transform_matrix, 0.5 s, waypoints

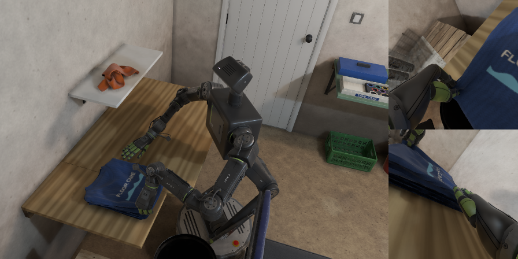R 474 -150 20, 39 24 -89, 75 48 46, 30, tips 55 104 74, 27 143 97, 4 154 102, -18 145 97, -40 123 85. L 500 221 70, -13 -11 -99, -72 -67 17, 0, tips 16 -38 125, 22 -52 126, 6 -51 126, -13 -47 121, -28 -49 109. Base. Camera 628 1110 1327, -27 -71 -65, -95 29 7
right matrix: -0.539 0.748 0.386 0.474 0.842 0.482 0.242 -0.150 -0.005 0.455 -0.890 0.020; gripper: 0.030; thumb: 0.055 0.104 0.074; index: 0.027 0.143 0.097; middle: 0.004 0.154 0.102; ring: -0.018 0.145 0.097; little: -0.040 0.123 0.085
left matrix: 0.681 -0.720 -0.131 0.500 -0.732 -0.672 -0.112 0.221 -0.007 0.172 -0.985 0.070; gripper: 0.000; thumb: 0.016 -0.038 0.125; index: 0.022 -0.052 0.126; middle: 0.006 -0.051 0.126; ring: -0.013 -0.047 0.121; little: -0.028 -0.049 0.109
base: 0.000 0.000 0.000

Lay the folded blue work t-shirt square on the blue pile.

right matrix: -0.539 0.748 0.386 0.474 0.842 0.482 0.241 -0.150 -0.006 0.455 -0.890 0.020; gripper: 0.029; middle: 0.004 0.153 0.102; ring: -0.017 0.145 0.098; little: -0.040 0.124 0.084
left matrix: 0.681 -0.720 -0.131 0.506 -0.732 -0.672 -0.112 0.228 -0.007 0.172 -0.985 0.071; gripper: 0.001; thumb: 0.022 -0.086 0.096; index: 0.018 -0.023 0.111; middle: 0.005 -0.038 0.118; ring: -0.013 -0.047 0.122; little: -0.028 -0.048 0.109
